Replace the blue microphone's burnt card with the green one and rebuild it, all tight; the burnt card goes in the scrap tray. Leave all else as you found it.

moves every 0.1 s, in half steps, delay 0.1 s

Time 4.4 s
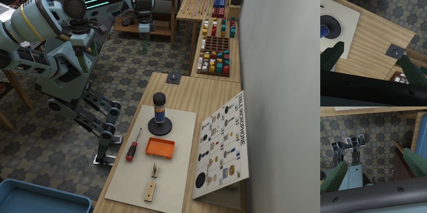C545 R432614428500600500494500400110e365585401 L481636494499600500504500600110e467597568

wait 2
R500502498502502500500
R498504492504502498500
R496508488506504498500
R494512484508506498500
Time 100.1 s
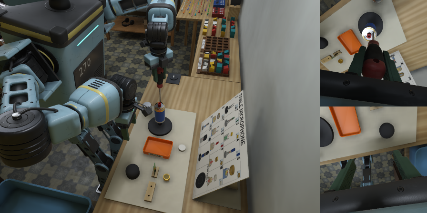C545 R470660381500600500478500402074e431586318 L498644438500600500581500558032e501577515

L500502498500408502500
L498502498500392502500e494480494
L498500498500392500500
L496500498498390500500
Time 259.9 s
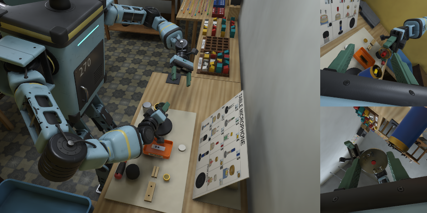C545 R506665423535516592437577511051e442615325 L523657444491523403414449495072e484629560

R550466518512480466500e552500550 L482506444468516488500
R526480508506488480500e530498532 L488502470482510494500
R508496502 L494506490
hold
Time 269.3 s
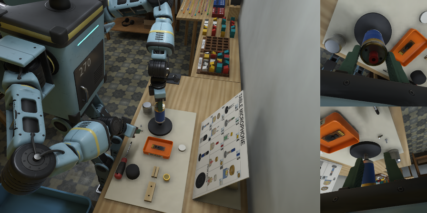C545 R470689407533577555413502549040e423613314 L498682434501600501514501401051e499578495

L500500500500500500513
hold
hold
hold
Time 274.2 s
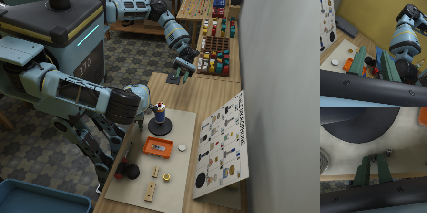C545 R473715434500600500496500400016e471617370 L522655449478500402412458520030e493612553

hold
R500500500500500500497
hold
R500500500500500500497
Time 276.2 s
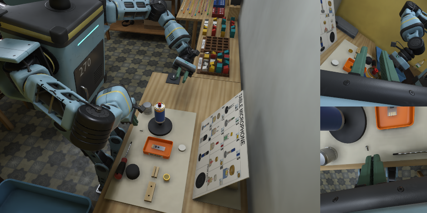C545 R470690416521596516478520405003e456605337 L523654449478500402412458520026e493611553

R506484490532564522500
R508484490532564520500
R508484490532564520500e450514462
R510486492532564522500e452512466
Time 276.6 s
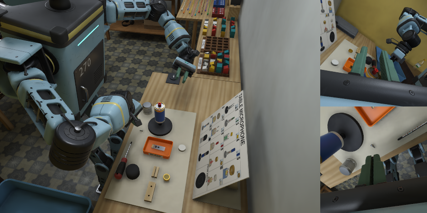C545 R471687413516594530432532434003e445609327 L522655449478500402412458520026e493612553

R512486492532564522500e452516470
R514484492532564522500e454516472
R514484494532566522500e456518476
R516484496530566520500e458520482
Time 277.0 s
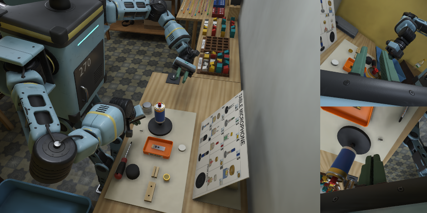C545 R474683411519587546404526490003e432613319 L522655449478500402412457520026e493612553

R518484496530564520500e462520486
R518486498530562520500e466520488
R522486498530554514500e470520490
R536478502526520488500
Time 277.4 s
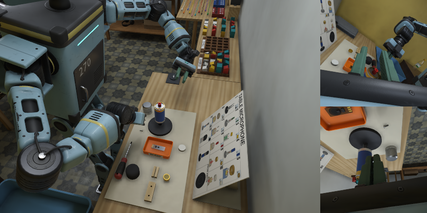C545 R478680411528580553407510535003e426617316 L522655449478500402412457520026e493612553

R548472510520484460500
R560468518516468444500
R562468524516464442500e528478508
R560470528516464444500e558450518
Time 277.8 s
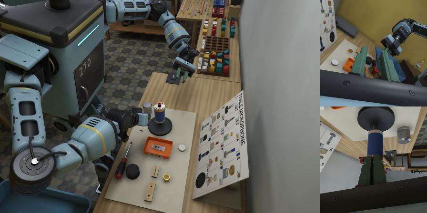C545 R489673413543558569410529533003e425616316 L522654449478500402412458520026e493612553

R560470526514468448500e576434530
R560472524514470448500e582442540
R560470526516466444500
R560468528516464442500 L496504488
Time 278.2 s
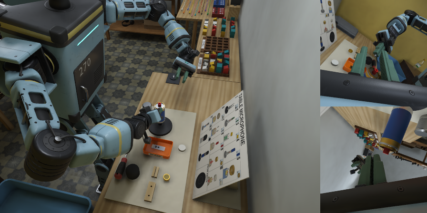C545 R501667419544535583420557518003e438606322 L522655449478500402412458520026e493612553

R558464532516464442500 L492508468
R550470528516466448500 L486518448
R542476522514472456500 L482526432
R528484514510482470500 L482524434498498500500
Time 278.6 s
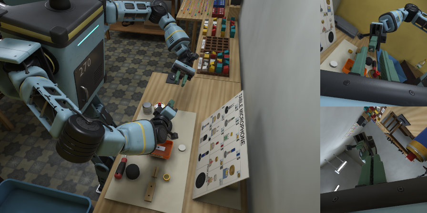C545 R514660425529508595448585509003e452608333 L521657443478500402412458520026e495614549

L486516450
L492510472
hold
R500500500500500500500
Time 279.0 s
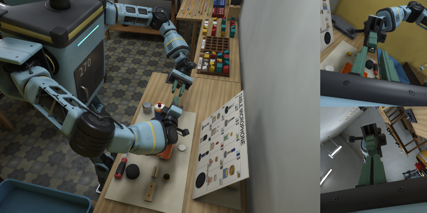C545 R517658426522500598459591509003e456611338 L518661432479500402411458520026e497620542

hold
L500500500500500500495
L498504494
L494510486500500500497
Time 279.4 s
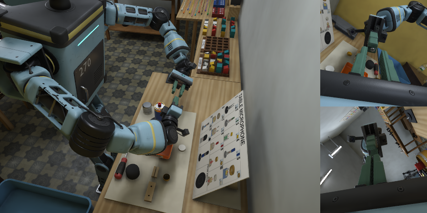C545 R517658426522500598459591509003e456611338 L518661432479500402411458519021e497620542

L494512482e504506484
L496506482e504502484
L496500486e504502488
L496502488
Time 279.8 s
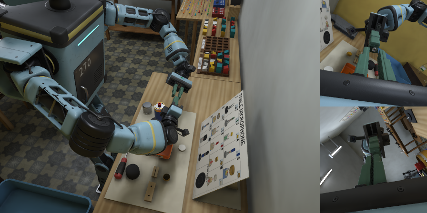C545 R517658426522500598459591509003e456610338 L516663428479500402411458520018e497621539

hold
L500498498
L500498500500500500495
hold
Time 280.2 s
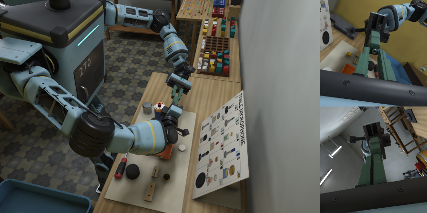C545 R517658426522500598459591509003e456611338 L516663427479500402411458519018e497622538

L500500500500500500496
L500500500500500500496
L500500500500500500497
hold
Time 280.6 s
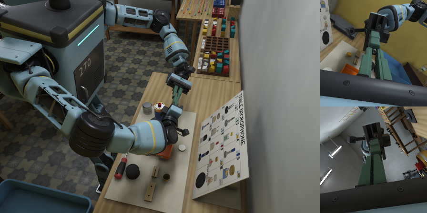C545 R517658426522500598459591509003e456611338 L516663427479500402411458519009e497622538

hold
hold
R500500500500500500521
hold
hold
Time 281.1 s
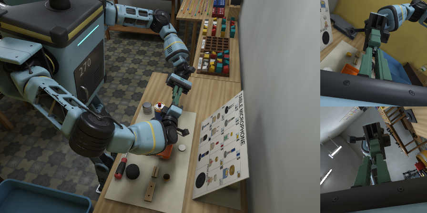C545 R517658426522500598459591509020e456611338 L516663427479500402411458519008e497622538

hold
R500500498
R498500490
R496500480
R496500478
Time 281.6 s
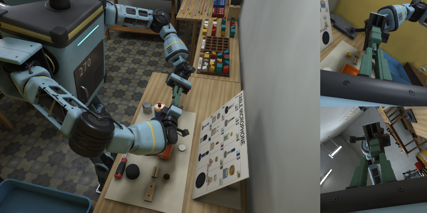C545 R517658426522500598459591509024e455610338 L516663427479500402411458519008e497622538

R496500480
hold
hold
hold
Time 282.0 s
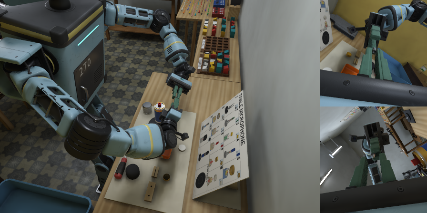C545 R516658421522500598459591509024e454610336 L516663427479500402411458519008e497622538

hold
R490502476
R478506452500502504500
R466514448494514522500
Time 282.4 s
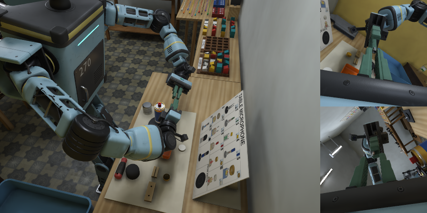C545 R514659417523501597458590509024e451609333 L516663427479500402411458519008e497622538

R454524460488526544500 L498500500504500500500
R444530470484534556500 L488504502522502494500
R436536476482538562500 L478510506542504488500
R432538478482540564500 L476510508554504484500
